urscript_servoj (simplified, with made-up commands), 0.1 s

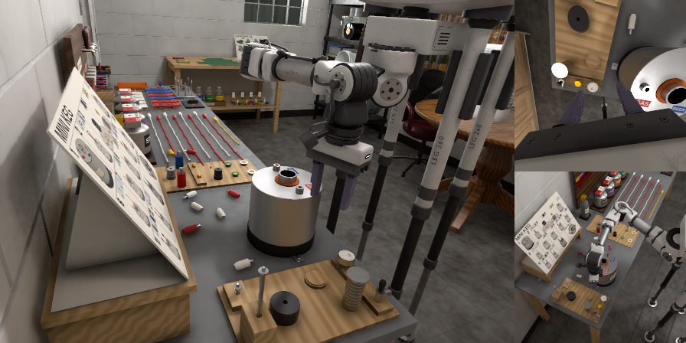R joints 35 96 -84 119 98 -92 74, 624 178 199, 0 0 -100, 17 -98 0, 58. Torso joints 657. Base. Camera 1104 533 518, -57 -70 -43, -80 60 7
servoj([0.6108, 1.6808, -1.4607, 2.0705, 1.7186, -1.6140, 1.2944])
rq_move(121)
set_torso([0.657])
set_base([0.000, 0.000, 0.0000])

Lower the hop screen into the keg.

servoj([0.4683, 1.6542, -1.5133, 1.9790, 1.6656, -1.5857, 1.3385])
set_base([0.000, 0.000, 0.0001])
